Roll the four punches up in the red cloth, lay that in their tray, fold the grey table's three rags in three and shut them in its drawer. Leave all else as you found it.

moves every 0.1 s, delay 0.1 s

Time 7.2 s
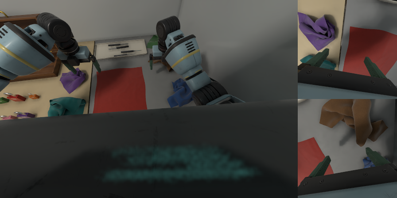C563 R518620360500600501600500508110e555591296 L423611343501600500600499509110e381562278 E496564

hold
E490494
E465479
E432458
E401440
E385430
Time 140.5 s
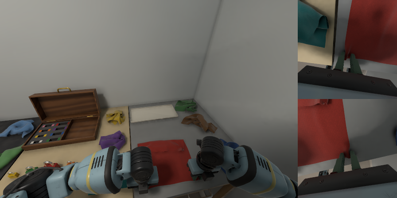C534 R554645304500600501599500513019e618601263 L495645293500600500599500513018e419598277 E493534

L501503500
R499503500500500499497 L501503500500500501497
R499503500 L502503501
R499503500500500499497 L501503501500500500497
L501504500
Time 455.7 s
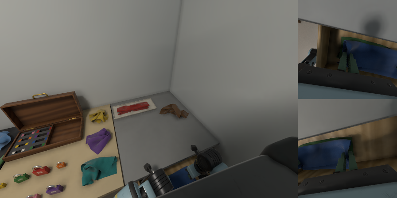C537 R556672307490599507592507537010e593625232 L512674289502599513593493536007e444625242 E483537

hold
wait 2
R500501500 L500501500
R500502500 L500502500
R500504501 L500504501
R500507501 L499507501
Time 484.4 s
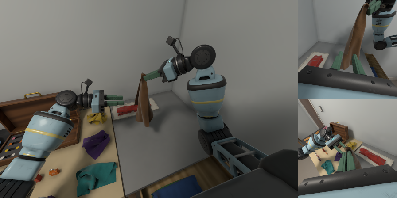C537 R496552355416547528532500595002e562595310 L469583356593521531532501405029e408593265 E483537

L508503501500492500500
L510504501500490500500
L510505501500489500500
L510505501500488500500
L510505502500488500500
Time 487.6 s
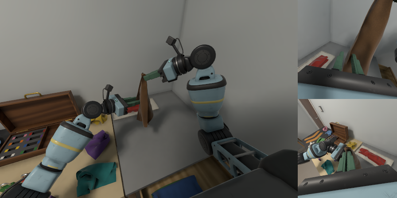C537 R496552355416547528532500595002e562595310 L486589364579521558559500420024e416601263 E483537

hold
hold
hold
hold
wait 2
L500500501
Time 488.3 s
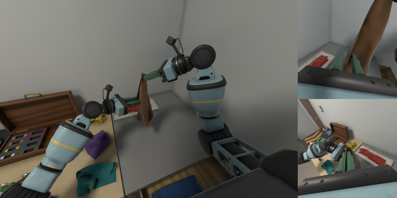C537 R496552355416547528532500595002e562595310 L486589364579521558559500420024e416601263 E483537

L501500504
L502500505
L502501506
L502501505
L501501504
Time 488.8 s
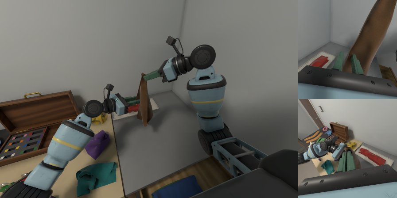C537 R496552355416547528532500595002e562595310 L487589365579521558559500420024e417600264 E483537

hold
L500500501
hold
hold
hold
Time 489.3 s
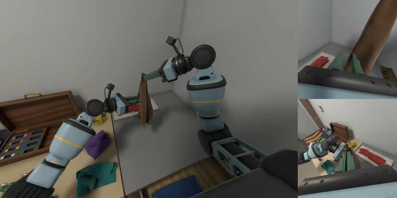C537 R496552355416547528532500595002e562595310 L487589367579521558559500420024e418600265 E483537

hold
hold
hold
hold
hold
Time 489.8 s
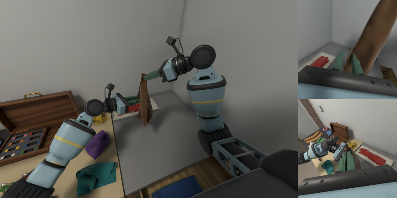C537 R496552355416547528532500595002e562595310 L487589367579521558559500420024e418600265 E483537

hold
hold
hold
hold
hold
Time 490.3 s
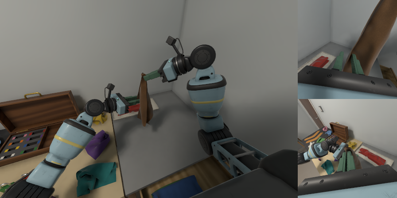C537 R496552355416547528532500595002e562595310 L487589367579521558559500420024e418600265 E483537

hold
hold
L500500500500500500494
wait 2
L500500500500500500494
hold
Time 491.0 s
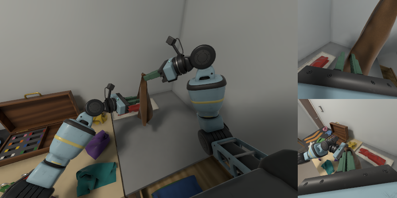C537 R496552355416547528532500595002e562595310 L487589367579521558559500420018e418600265 E483537

L500500500500500500496
hold
L500500500500500500497
hold
hold
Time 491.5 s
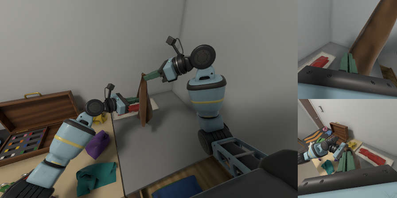C537 R496552355416547528532500595002e562595310 L487589367579521558559500420002e418600265 E483537

hold
hold
hold
hold
R501500501501500499500 L499500500501500501500
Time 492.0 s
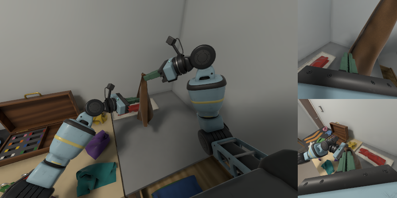C537 R496552355416547528532500595002e562595310 L487589367579521558559500420002e418600265 E483537

R502501502502499498500 L498499500501499503500
R503502504505499497500 L494498499501497506500
R505503506507499495500 L490498499502495510500e485492500
R506504508509499494500 L488497499503494512500
R506505509510499493500 L487496499503494514500
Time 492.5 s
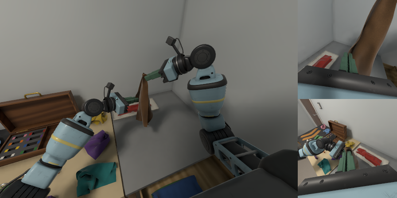C537 R497552356418549531531492595002e564594311 L485589366574527562562507422002e414598265 E483537

R506506510511499492500 L487496498503494514500
R506505510511498492500 L487495498503494514500
R506507509510497492500 L488495498503494514500
R505508509509496492500 L488494499503494514500
R504508510509495492500 L489494498503494515500
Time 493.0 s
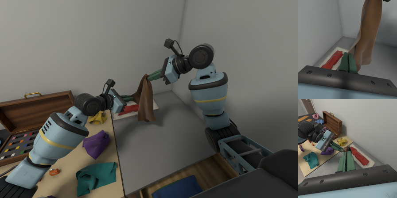C537 R501555361425554538525470592002e569592311 L478586365558540571566528430002e408594265 E483537

R504508510509495492500 L488492498502494515500
R504508510509495492500 L489492498501496515500
R504509510508495491500 L490492498500497515500
R503509509508495491500 L491492498498498516500
R502509509509495492500 L491492499497499516500
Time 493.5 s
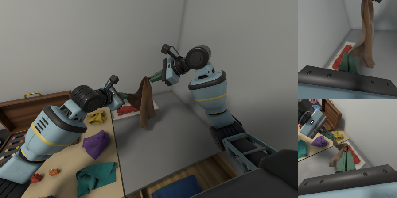C537 R503560367430559540511453588002e574590312 L472582364539551577561548437002e406587268 E483537

R501510509509495492500 L492491499497500515500
R501511509508495492500 L492491498497500515500
R501510509508495492500 L492491498497500515500
R500510509508495491500 L493490498497500515500
R499511509509495491500 L494490499497500516500
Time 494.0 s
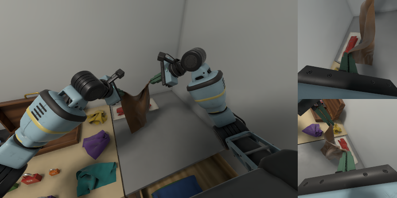C537 R503565372436563544494439579002e576589312 L467578363522564574546560435002e406576273 E483537

R499511509509495492500 L495489499497499516500
R499511508508495493500 L496490499497499514500
R499509507506496494500 L496491499497500512500
R498507504504497495500 L497494499498500508500
R499503502503498497500 L499496500499500505500
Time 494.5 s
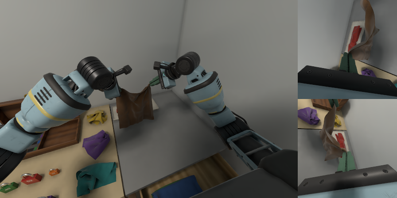C537 R503571376441565547478430568002e578588313 L465572363503571570529567431002e409565278 E483537

R500501501
L500500500
hold
hold
hold
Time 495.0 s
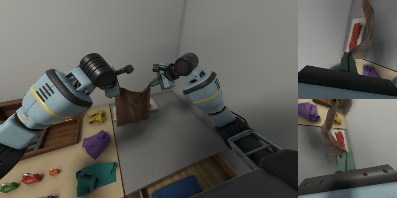C537 R503572377442565548475429566002e578588313 L464572363500572569526567430002e410563279 E483537

hold
hold
hold
hold
hold
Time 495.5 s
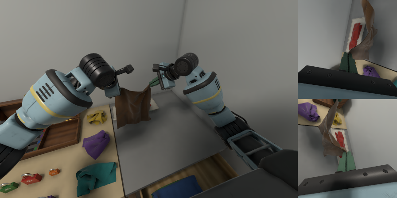C537 R503572377442565548475429566002e578588313 L464572363500572569526567430002e410563279 E483537

hold
hold
hold
hold
hold
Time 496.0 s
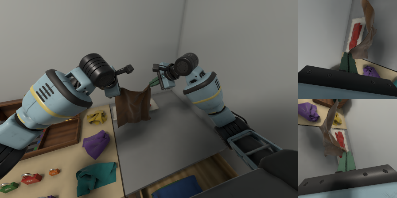C537 R503572377442565548475429566002e578588313 L464572363500572569526567430002e410563279 E483537

hold
hold
hold
hold
hold
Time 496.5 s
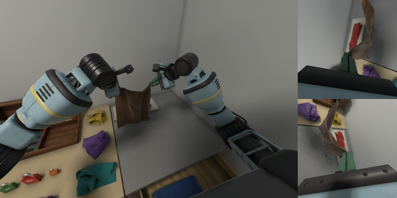C537 R503572377442565548475429566002e578588313 L464572363500572569526567430002e410563279 E483537

hold
hold
hold
hold
hold
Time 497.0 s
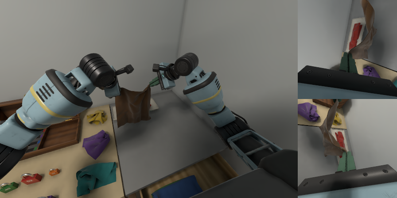C537 R503572377442565548475429566002e578588313 L464572363500572569526567430002e410563279 E483537

R501500501 L499500500
R503500501 L498500499
R505500502 L497500498
R505500502 L496500498
R505500502 L496500499
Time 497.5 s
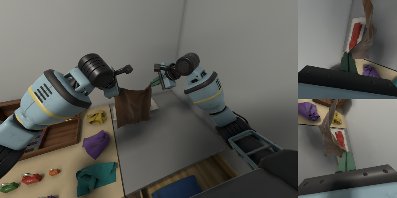C537 R504572378442565548475429566002e579588312 L463572362500572569526567430002e409563279 E483537

hold
R502500501
hold
hold
hold
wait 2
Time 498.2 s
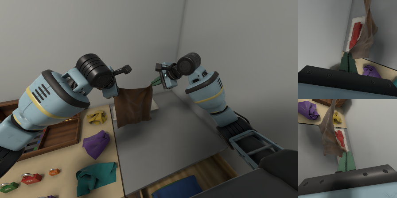C537 R505572378442565548475429566002e579587312 L463572362500572569526567430002e408564278 E483537

hold
hold
Re495503499
Re484510498
Re474516496 L499500500
R499500500e469517495
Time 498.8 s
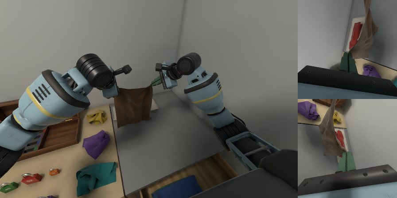C537 R505572378442565548475429566002e576589312 L463572362500572569526567430002e408563278 E483537

Re467514495
Re466512494
Re466510493
Re466507493
Re466505493
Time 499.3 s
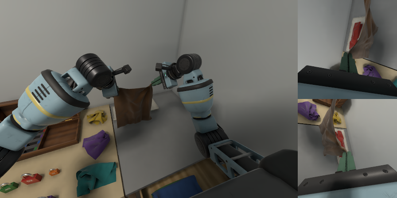C537 R505572378442565548475429566002e559597309 L462571362500572570526567431002e408564278 E483537

Re469503494
hold
hold
hold
hold
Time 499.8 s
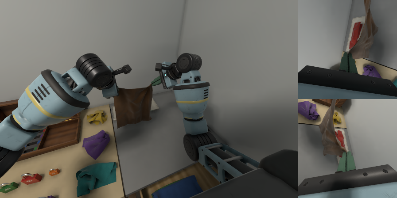C537 R505572378442566548475429566002e548598306 L462571362500572569526567430002e408563278 E483537

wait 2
R500502500 L501502499
R501505499500500499500 L501505499499499500500
R503511499500501498500 L502511498498499501500
R504517499500502497500 L503517496497498501500
R505522499499503497500 L504522495497498501500
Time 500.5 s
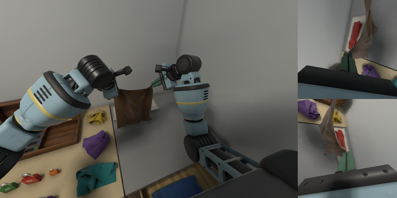C537 R506574378443566549475430566002e548599306 L463574362499573568526566430002e409564278 E483537

R505523498499503496500e502512490 L504524495497497501500
R506524497499503496500 L504524494496497501500
R505523495499503496500 L504524492496498501500
R506522492498503496500 L505522490496498501500
R506520488498502496500 L506520486497498501500
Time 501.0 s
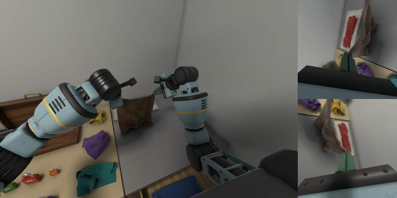C537 R509586376451571550474433569002e551606300 L465586358495577564528562427002e411570278 E483537

R507518486498502497500 L506518484497499500500
R506517484498501497500 L506518483497499500500
R506517483497501497500 L506518483496499501500
R507518483497502497500e502512486 L507518483496499501500
R507518484498502497500 L507518483497499500500
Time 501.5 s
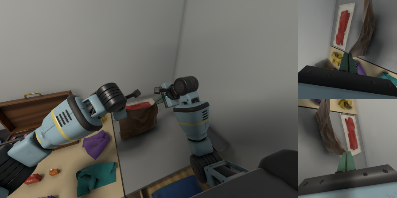C537 R512596369457576549472437573002e554613294 L468596350492581559530558424002e411576276 E483537

R506517484498501497500 L506518483497499500500e500508497
R506517483497501496500 L506518483497499500500e500507497
R506517483497502496500 L506518483497499501500
R507518483498502497500 L507518482496499500500
R507517483498501497500 L507518482496499500500
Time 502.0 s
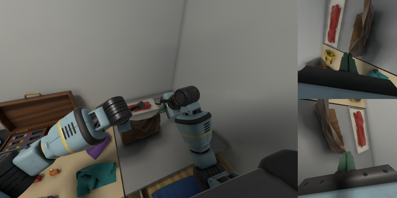C537 R515606360463580547471442576002e556619286 L472606341491584554531554422002e412580274 E483537

R507517483497501497500 L507517482497500500500
R507517483497501496500 L507517483497500500500
R507517483498501496500 L506517483496499500500
R506517482498502497500e504509481 L507517482496499500500
R506517482498502497500e503509481 L507518482496500500500
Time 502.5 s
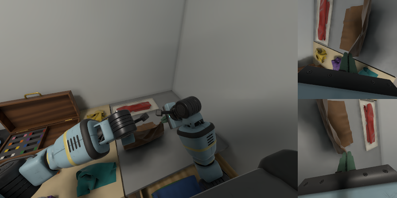C537 R519615351469584545469447579002e561624278 L476615331490587548532549419002e413586272 E483537

R507517483498501497500e505508482 L507518482497500500500
R507517483497501497500 L507518482497499500500
R507516483497501497500 L507517482496499500500
R507516482498501496500 L507517482496499500500
R507517482498501496500 L507517482496499500500
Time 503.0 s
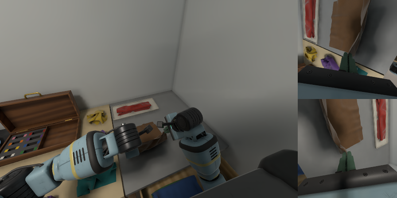C537 R523624341475587542469452582002e564628268 L479624322490590543533544416002e415592269 E483537

R507516482497501496500 L507517482496500500500
R507516483497501497500 L507517482496500500500
R507516483497501497500 L507517482495499500500
R507517482497501496500 L507517482495499501500
R507516481497501496500 L507517481496499500500
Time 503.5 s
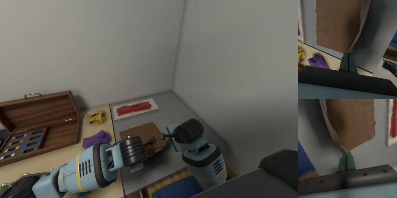C537 R527633332482591538468458585002e568630258 L483633312489593536534537414002e417598266 E483537

R507516481496501497500e505502480 L507517481496500500500
R508514481496501498500e504502480 L507515481495500499500
R508514481496501498500 L507514481495500499500
R507513482496500498500 L507514481496500499500
R506510484497500498500 L507510484497500499500
